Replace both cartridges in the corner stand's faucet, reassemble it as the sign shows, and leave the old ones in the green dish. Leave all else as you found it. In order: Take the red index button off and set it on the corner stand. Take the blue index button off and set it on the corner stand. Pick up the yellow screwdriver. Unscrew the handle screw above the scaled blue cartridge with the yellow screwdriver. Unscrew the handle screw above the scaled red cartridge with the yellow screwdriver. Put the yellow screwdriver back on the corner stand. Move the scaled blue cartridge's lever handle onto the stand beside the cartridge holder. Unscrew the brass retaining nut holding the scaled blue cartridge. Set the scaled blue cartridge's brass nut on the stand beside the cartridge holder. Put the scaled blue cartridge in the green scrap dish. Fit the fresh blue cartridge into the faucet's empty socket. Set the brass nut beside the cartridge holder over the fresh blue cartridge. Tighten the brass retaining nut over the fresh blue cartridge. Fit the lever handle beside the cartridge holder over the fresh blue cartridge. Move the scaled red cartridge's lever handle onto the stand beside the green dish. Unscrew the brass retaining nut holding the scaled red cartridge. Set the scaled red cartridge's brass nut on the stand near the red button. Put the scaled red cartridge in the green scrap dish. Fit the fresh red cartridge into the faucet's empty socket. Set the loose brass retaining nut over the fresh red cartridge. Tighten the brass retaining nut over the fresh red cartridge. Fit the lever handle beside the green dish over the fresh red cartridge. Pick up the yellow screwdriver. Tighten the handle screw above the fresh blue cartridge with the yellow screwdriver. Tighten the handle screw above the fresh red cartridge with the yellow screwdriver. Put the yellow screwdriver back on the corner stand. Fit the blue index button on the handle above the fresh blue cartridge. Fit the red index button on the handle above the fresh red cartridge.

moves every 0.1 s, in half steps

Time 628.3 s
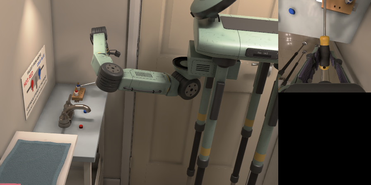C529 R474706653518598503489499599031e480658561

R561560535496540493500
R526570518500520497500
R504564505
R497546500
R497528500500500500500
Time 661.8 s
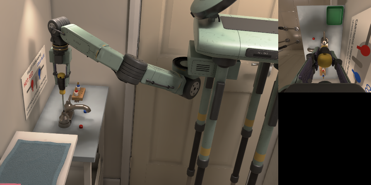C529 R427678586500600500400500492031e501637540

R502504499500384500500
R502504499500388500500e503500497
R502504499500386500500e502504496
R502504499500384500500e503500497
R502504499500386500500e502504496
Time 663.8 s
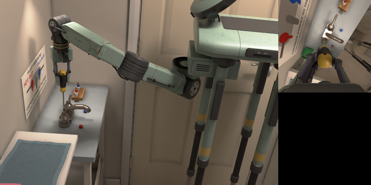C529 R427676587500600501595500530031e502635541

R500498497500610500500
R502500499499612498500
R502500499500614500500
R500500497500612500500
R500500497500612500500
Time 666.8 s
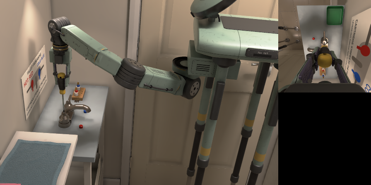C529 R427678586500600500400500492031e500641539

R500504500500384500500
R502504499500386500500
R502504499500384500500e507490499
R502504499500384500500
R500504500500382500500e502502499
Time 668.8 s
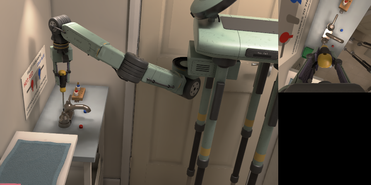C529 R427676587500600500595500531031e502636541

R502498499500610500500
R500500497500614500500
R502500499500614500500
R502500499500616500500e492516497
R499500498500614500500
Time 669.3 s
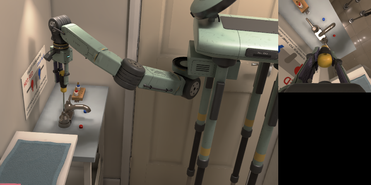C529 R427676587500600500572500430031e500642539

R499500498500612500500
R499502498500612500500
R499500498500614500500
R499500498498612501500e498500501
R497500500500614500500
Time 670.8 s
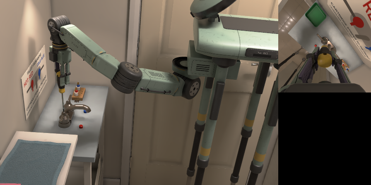C529 R426676587500600500433500574031e497646539

R501506502500566500500
R500512500500524500500
R500510500
hold
hold
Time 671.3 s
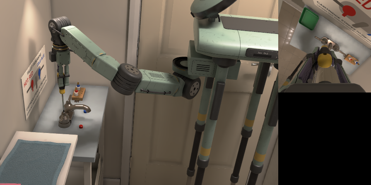C529 R427678587499600500450500586031e497647539

hold
R499504498502450499500
R499504498502402499500
R499504498500388500500
R500504500500384500500
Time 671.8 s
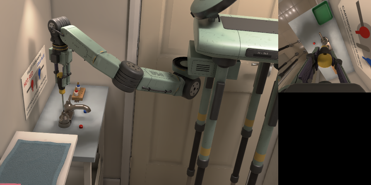C529 R426678587500600500407500536031e498644539

R500504497500382500500
R502504499500382500500e514472501
R502504499500382500500
R502504499500384500500
R502504499502386499500e506492500
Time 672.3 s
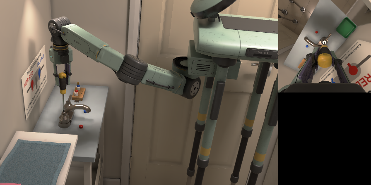C529 R427678586500600500425500434031e502637540

R500504500500384500500e503498500
R501504502500382500500e502498499
R501504502500384500500e500502497
R501504502500384500500
R501504502500384500500e502502499
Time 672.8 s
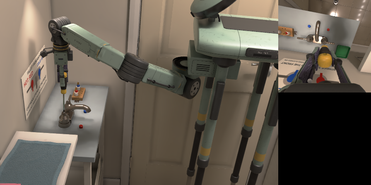C529 R427678586500600500525500403031e502636540

R501504502500384500500e499506498
R501504502500386500500e496510498
R500504503500386500500
R498504501500386500500e497502500
R498504501500382500500
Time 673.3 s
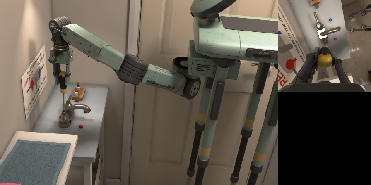C529 R427677587500600500598500478031e502637540

R498504501500386500500e500496503
R498504501500386500500e497506500
R498504501500394500500
R498496501500440500500
R500488500500494500500
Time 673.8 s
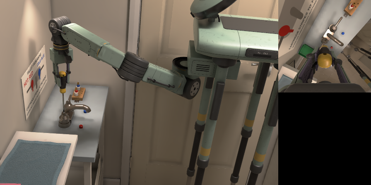C529 R427677587500600500584500554031e502635541

R500488500500552500500
R502492499500594500500
R502498499499608498500
R500500497500612500500
R500500497500614500500
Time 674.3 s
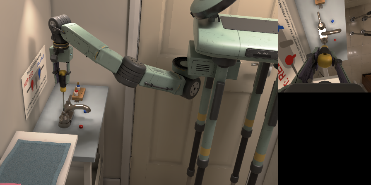C529 R427676587500600500595500467031e500640540

R500500497500614500500
R500500500500612500500
R500500500500614500500
R499502498500612500500
R499500498500612500500
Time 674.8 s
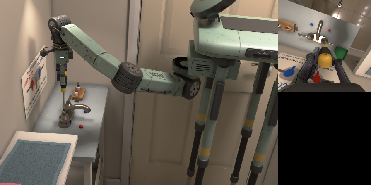C529 R427676586500600500517500401031e498646539

R499500498500614500500e503494500
R499500498500616500500
R499498498500612500500
R497502500500612500500e501494502
R498500501500614500500
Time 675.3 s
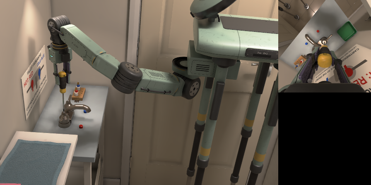C529 R427676586500600500421500439031e497646539

R498498501500614500500
R498502501500612500500e501496502
R498500501500612500500
R500498503500614500500
R500500503500612500500e503494500
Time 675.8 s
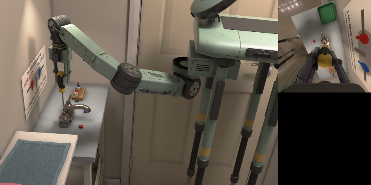C529 R426676587500600500409500542031e497647540

R498500501500612500500
R501500502500604500500
R501510502500566500500
R500514500
hold
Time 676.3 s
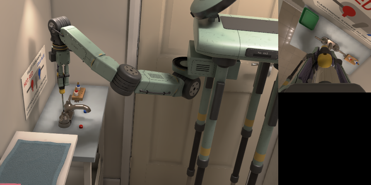C529 R426677587500600500449500586031e496648539

R500504500
hold
hold
R499504498502452499500e506488500
R499504498502404499500
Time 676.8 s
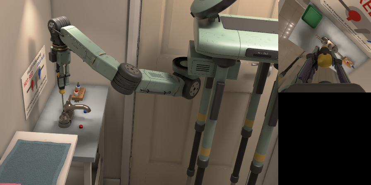C529 R426677587500600500430500572031e497647539

R499504498500386500500
R502504499500382500500
R502504499500380500500
R502504499502384499500
R500504500502384499500
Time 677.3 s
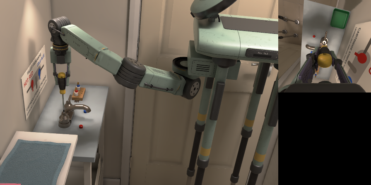C529 R427677586500600500404500472031e500641539

R500504500500384500500
R500504500500382500500e508482503
R502504499500382500500e503496497
R503504500500384500500
R503504500500384500500e500502497
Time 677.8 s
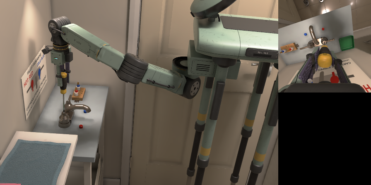C529 R427677586500600500480500402031e502636540

R501504502500382500500
R500504500502382499500e499506498
R501504502500384500500
R500504503500384500500e497504500
R500504503500384500500e496506498
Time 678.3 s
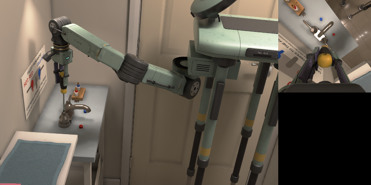C529 R427677587500600500579500439031e502637540

R500504503500384500500e498498501
R498504501500386500500e498502501
R498504501500386500500
R498504501500386500500
R498502501500394500500
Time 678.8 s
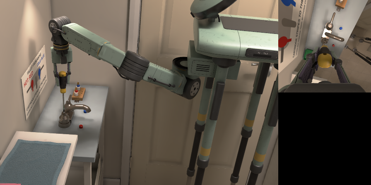C529 R427677587500600500592500540031e503634541

R498496501500438500500
R500488500500492500500
R500488500500548500500
R500494500500586500500
R500500497500600500500e485530489
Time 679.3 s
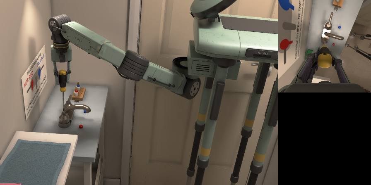C529 R427676587500600500599500514031e503634541

R502500499500606500500
R502500499500606500500
R502500499500604500500
R500502497500604500500
R500502497500598500500e496512498
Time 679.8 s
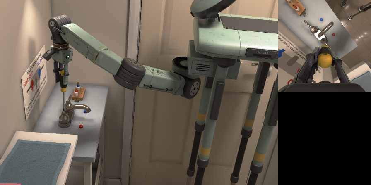C529 R427676587500600500566500425031e500641539

R499508498500564500500
R500512500
R501510502
R500504500
hold
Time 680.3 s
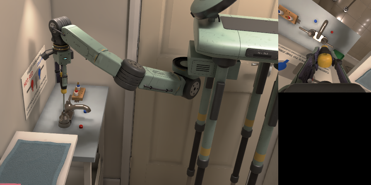C529 R427677586500600500550500414031e500642539

hold
R498504501500458500500
R500504503500416500500
R500504503500398500500
R501504502500398500500
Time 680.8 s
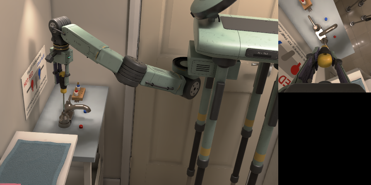C529 R427677587500600500590500456031e501639539

R498504501500398500500
R498504501500404500500e500500500
R498504501500440500500
R500504500500478500500
hold
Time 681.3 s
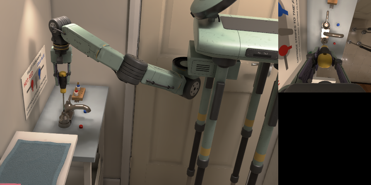C529 R427677587500600500600500510031e502637540

hold
R500482500e495500504
R499460498500504500500
R495456497500530497500
R489466493500560497500
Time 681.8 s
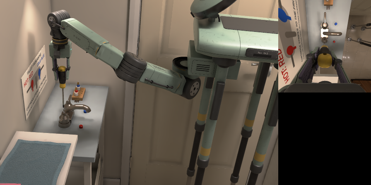C529 R427670587501600500600499494031e501636542

R485482492499582496500
R487492490497594497500
R488498492497598497500
R487500490497598497500
R484500490496598498500
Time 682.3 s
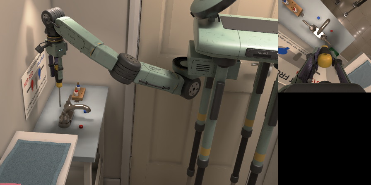C529 R423669584503600496558495419031e495640546

R484500490496600498500
R484500490496602498500
R484500490496602501500
R484500490496600501500
R485500489496598501500
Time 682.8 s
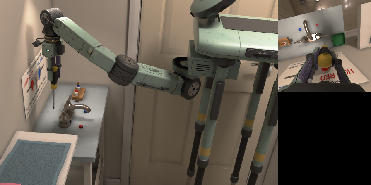C529 R418669581497600492467491406031e493642547

R485502492497598503500
R486504493497600503500
R489506493497598503500
R488504495498598504500
R489506493498602504500
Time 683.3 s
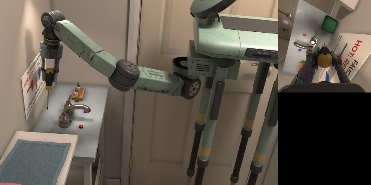C529 R415670579488599497405487472031e495645543

R488512495500596503500
R481540493500566503500e503520485
R475570492500530503500e503522485
R478590495500512500500e498536486
R484596500e497548484
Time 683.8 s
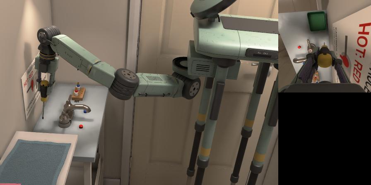C529 R409686578486599502402486513031e495652539

R490572501e495542488
R496540501e499522493
R498518501
R498510501
hold
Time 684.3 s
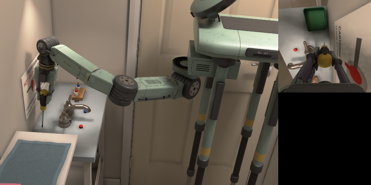C529 R408695578486599502402486513031e494658537

R500502500500500500507
hold
hold
hold
hold
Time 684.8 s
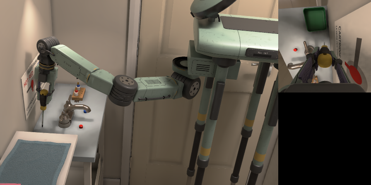C529 R408695578486599502402486513031e494658537

hold
R500504513
R502506527
R504510544
R504514554
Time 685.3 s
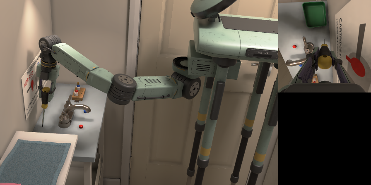C529 R409695585486599502402486513031e493658539

R505522561
R505530561
R504540563
R502546561
R502544561
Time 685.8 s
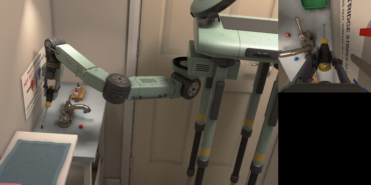C529 R410704602486599501402486513031e488661544

R500548555
R497552549
R498558544
R496558535
R496560529
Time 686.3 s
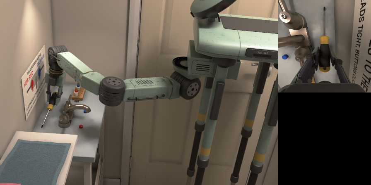C529 R409720614486599501402486513031e483667550

R495556522
R496550517
R497538508
R497528503
R498514501
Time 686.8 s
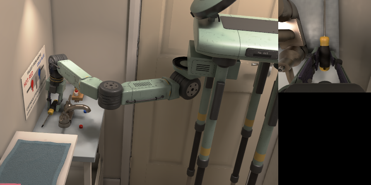C529 R408730617486599501402486514031e481673553

R498504501
hold
R500500500
R500500500500500500515
hold
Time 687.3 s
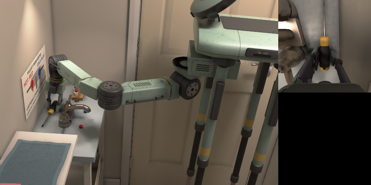C529 R408731617486599501402486514035e481674553

hold
hold
hold
hold
R500458500
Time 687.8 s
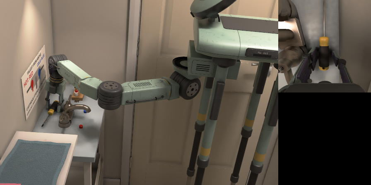C529 R408730617486599501402486513046e481674553

R502414499e501466504
R504396499e502456506
R516406497500498497512
R558436488500490487500
R598474477499482477500
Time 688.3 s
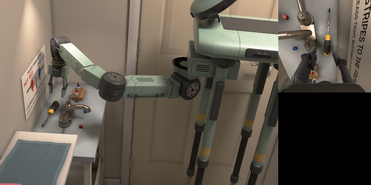C529 R417707615492600501401492508053e483663552

R586524477499484480500
R552564487500490487500
R525580495
R509572498
R502548499
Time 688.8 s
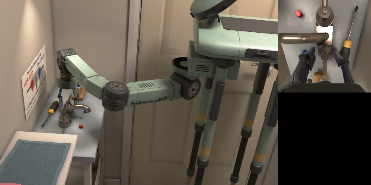C529 R427723612500600500400500502058e487669544

R500532500
hold
R500504500500500500480
hold
hold
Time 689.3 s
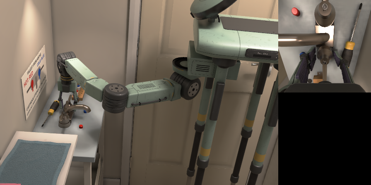C529 R427726612500600500400500502051e487671544

hold
hold
hold
hold
hold
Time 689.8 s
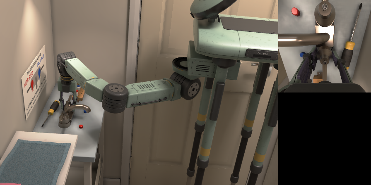C529 R427726612500600500400500502044e487671544

hold
hold
R500496500
R500492500
R500492500
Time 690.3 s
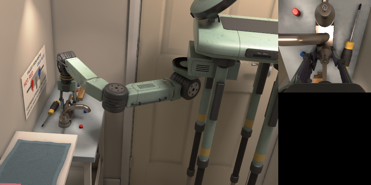C529 R427725612500600500400500502044e487671544

R500492500
R500486500
R500476500
R500456500
R504440505
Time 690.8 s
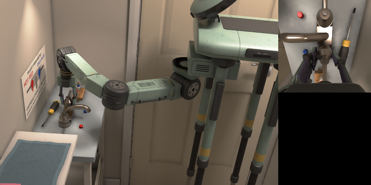C529 R427717612500600500400500502044e487668544

R528446524
R553470547
R568498561
R570526561e489516512
R548552541
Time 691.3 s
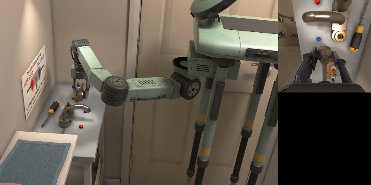C529 R443716626499600500400499502044e486665546

R518568518
R504566505
R500554500
R499534498
R502522499
